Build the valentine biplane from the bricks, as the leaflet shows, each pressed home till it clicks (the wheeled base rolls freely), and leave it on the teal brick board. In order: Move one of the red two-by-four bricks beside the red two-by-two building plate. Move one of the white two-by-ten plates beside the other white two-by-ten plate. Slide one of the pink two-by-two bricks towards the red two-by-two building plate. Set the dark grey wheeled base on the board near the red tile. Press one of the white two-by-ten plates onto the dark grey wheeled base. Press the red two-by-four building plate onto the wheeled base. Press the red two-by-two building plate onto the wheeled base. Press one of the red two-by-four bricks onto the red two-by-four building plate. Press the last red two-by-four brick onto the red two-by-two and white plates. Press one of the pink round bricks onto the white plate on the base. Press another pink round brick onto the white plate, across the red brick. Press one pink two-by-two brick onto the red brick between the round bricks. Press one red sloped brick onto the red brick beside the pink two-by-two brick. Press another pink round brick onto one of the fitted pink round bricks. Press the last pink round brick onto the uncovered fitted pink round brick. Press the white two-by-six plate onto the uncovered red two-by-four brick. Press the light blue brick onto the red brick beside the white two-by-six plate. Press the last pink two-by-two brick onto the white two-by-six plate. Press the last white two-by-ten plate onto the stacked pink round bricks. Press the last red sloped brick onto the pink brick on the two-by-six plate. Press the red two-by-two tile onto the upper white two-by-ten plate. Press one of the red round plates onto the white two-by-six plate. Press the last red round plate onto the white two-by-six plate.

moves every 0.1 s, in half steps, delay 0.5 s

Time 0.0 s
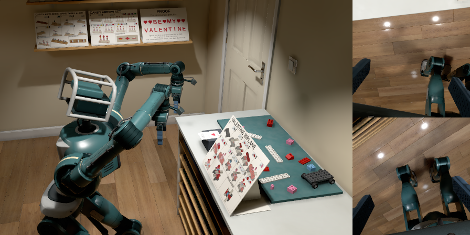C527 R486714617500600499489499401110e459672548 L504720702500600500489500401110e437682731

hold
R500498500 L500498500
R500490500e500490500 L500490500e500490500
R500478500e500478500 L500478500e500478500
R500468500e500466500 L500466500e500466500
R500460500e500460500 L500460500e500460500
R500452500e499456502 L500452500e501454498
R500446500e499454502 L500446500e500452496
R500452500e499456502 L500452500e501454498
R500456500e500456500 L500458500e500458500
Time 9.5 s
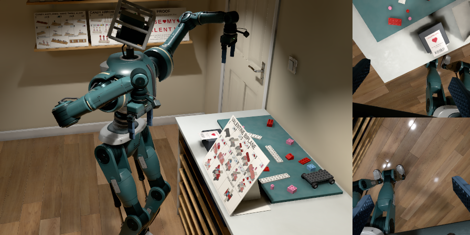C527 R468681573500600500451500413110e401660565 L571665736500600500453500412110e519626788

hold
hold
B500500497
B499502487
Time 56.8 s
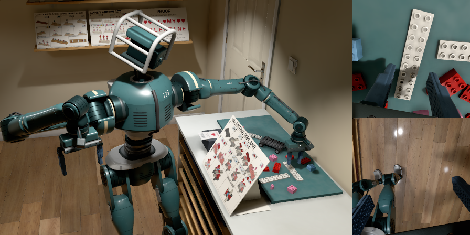C527 R426681511500600500415500448110e364661538 L649768648500600500402500480045e590677677

hold
hold
L500500500500500500470
hold
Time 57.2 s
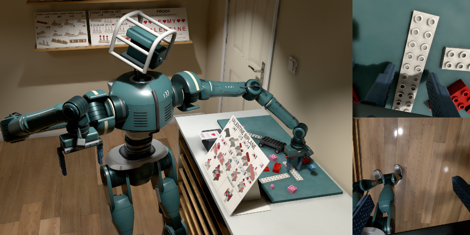C527 R426681511500600500415500448110e364661538 L649777647500600500402500480045e592680672

hold
hold
hold
hold
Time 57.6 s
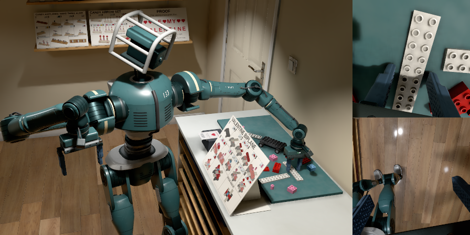C527 R426681511500600500415500448110e364661538 L649778647500600500402500480045e592681671

hold
hold
hold
hold
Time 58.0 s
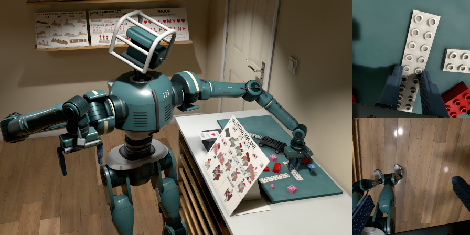C527 R426681511500600500415500448110e364661538 L649778647500600500402500480025e592681671

L499500498
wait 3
L499478503
L499458507
L497456521500492500500
L492466535500480500500
L491476546500466500500
L491482551500452500500
L490488554500440500500
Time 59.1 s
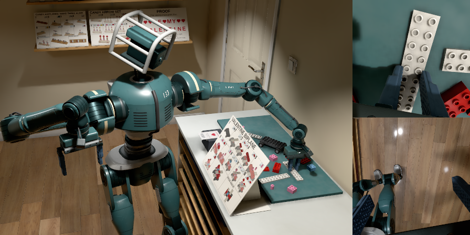C527 R426681511500600500415500448110e364661538 L649776647500600500402500480025e592680672

L490490554498432501500
L490492554499430503500
L491494555501430502500
L491496555501430502500
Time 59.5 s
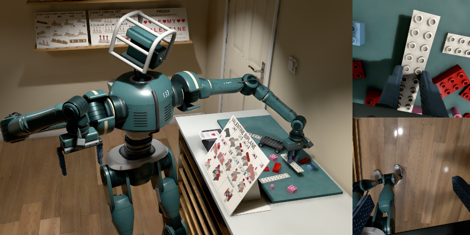C527 R426681511500600500415500448110e364661538 L648768654500600500406500466025e589676682

L491494555500428500500e477500531
L491494555500428500500e475500532
L489494554500428500500e476500529
L489494556500428500500e479498526
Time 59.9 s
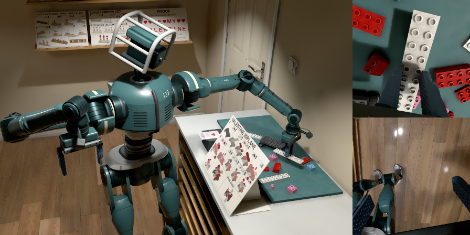C527 R426681511500600500415500448110e364661538 L646766665500600500432500427025e585675690

L490494554500430500500e481500525
L491494555500428500500
L492496553500430500500
L491496551500432500500
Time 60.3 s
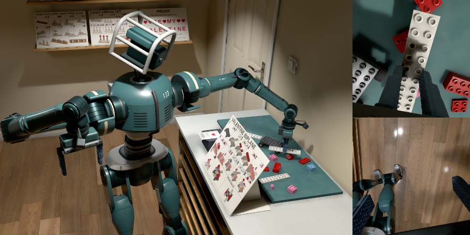C527 R426681511500600500415500448110e364661538 L644765677500600500477500403025e580674696

L491498546501436502500
L494500538498448501500
L494504534500462500500
L496510524500478500500
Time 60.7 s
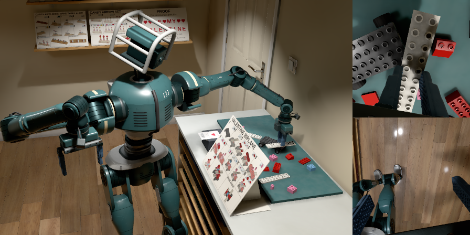C527 R426681511500600500415500448110e364661538 L642764689500600500529500404025e576674702

L498516514500490500500
hold
hold
L500500500
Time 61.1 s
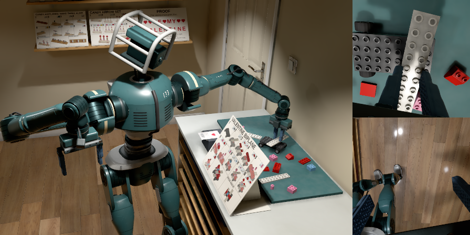C527 R426681511500600500415500448110e364661538 L640763698500600500569500427025e574673704

hold
hold
L500502500
L500506500501500502500
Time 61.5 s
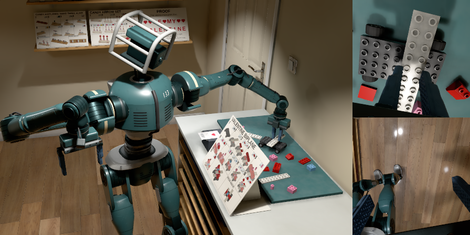C527 R426681511500600500415500448110e364661538 L640765702500600500576500435025e574674704

L500510500
L500512500
L501510502
L500508500
L500506500
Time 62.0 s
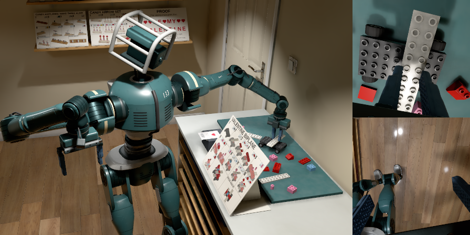C527 R426681511500600500415500448110e364661538 L640766702500600500576500435025e574674704

L500506500
hold
hold
hold
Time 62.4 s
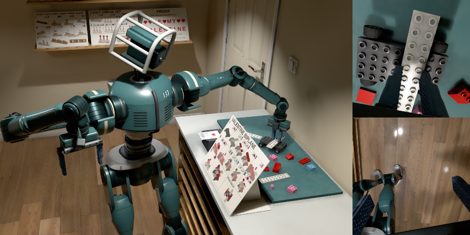C527 R426681511500600500415500448110e364661538 L640768703499600500576501435025e576674702

L500512500
L500520500
L498532501
L498544501
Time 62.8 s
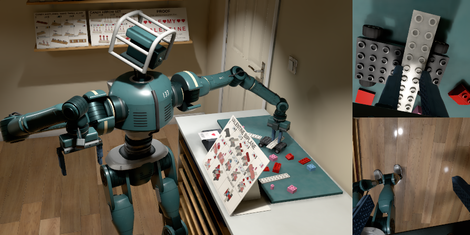C527 R425681511500600500415500448110e364661538 L640769702500600500576500435025e576674702

L497540504
L495538504e512502488
L495522503e501490502
L495506504e490490512
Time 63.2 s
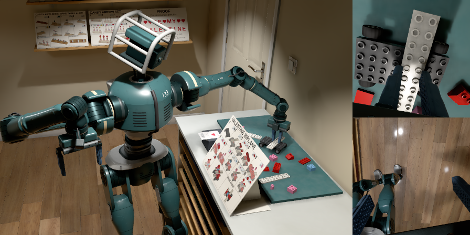C527 R425682511500600500415500448110e364661538 L640769702500600500576500435025e577675701

L496502502
L498500501
hold
hold
